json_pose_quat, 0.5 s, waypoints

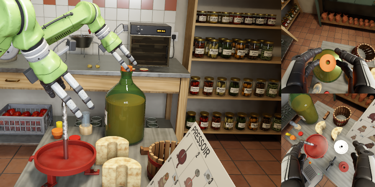R 595 -2 312, 30 43 -85, 74 -67 -8, 126, tips 18 -74 147, 18 74 147, -18 74 147, -18 -74 147. L 696 413 325, 62 22 -76, 33 -94 0, 32, tips 18 24 146, 18 -24 146, -18 -28 147, -18 27 146. Camera 838 -675 564, -8 95 -31, 99 10 5
{"right": {"position": [0.595, -0.002, 0.312], "rotation": [0.146, -0.884, -0.378, -0.233], "gripper": 0.126, "thumb": [0.018, -0.074, 0.147], "index": [0.018, 0.074, 0.147], "middle": [-0.018, 0.074, 0.147], "ring": [-0.018, -0.074, 0.147]}, "left": {"position": [0.696, 0.413, 0.325], "rotation": [0.059, -0.924, -0.156, -0.343], "gripper": 0.032, "thumb": [0.018, 0.024, 0.146], "index": [0.018, -0.024, 0.146], "middle": [-0.018, -0.028, 0.147], "ring": [-0.018, 0.027, 0.146]}}

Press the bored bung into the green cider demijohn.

{"right": {"position": [0.597, -0.001, 0.311], "rotation": [0.145, -0.884, -0.378, -0.233]}, "left": {"position": [0.697, 0.414, 0.328], "rotation": [0.058, -0.927, -0.157, -0.337], "index": [0.018, -0.024, 0.147], "middle": [-0.018, 0.012, 0.129], "ring": [-0.018, -0.011, 0.130]}}
